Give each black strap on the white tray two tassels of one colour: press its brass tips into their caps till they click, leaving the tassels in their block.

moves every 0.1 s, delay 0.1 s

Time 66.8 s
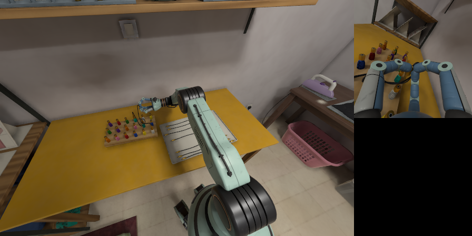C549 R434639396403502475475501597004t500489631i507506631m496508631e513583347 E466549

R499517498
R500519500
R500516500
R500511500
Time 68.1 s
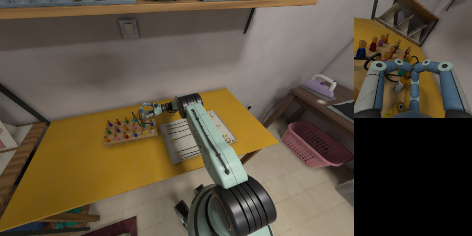C549 R433651396403500476476500597004t500489631i507506631m496508631e512594348 E466549

R500505500498500499500
hold
hold
hold
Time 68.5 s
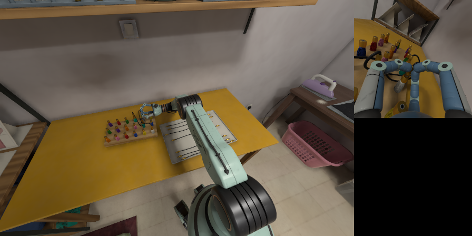C549 R433652396403501476476501597004t500489631i508506631m496508631e512594348 E466549

R501504500499500499500t500514491i483489484m513487485
R501506500498500499500m514487485
R500507500498500499500
R500508500
R500507500499500499500
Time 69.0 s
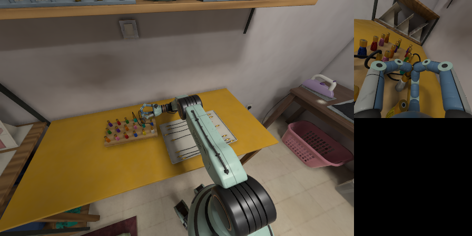C549 R433653396403501476476503597004t500489631i508505632m497507631e512595348 E466549

hold
hold
hold
R500501500t500513491i484490485m512489486
R500500500t500504496i493496493m502495494
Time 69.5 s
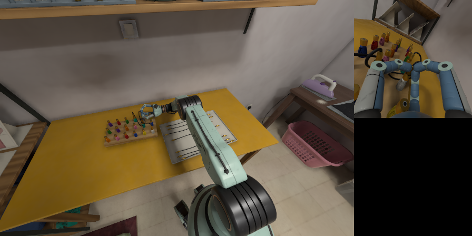C549 R433654396403502476476504597003t500489631i508505632m497507631e512596348 E466549

Rt500494501i505503499m490502500
R500499500t500490502i510505501m486505501
Rt500490503i511506502m487504503
Rt500494501i508504502m490502502
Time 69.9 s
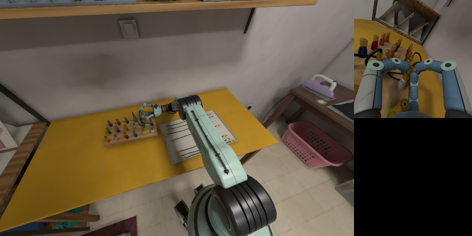C549 R433653396403502476476504597021t500480633i516509632m486511632e512595348 E466549

Rt500499500i503501501m496500501
hold
hold
R502492500
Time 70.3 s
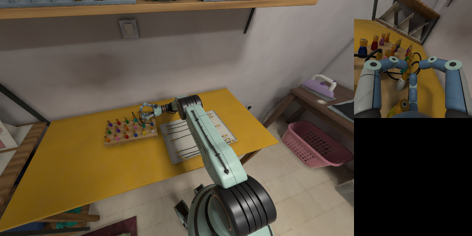C549 R433653396403502476476504597027t500479633i519511633m482511633e512595348 E466549

R506480501
R509466502
R510455502
R515454497492501494500
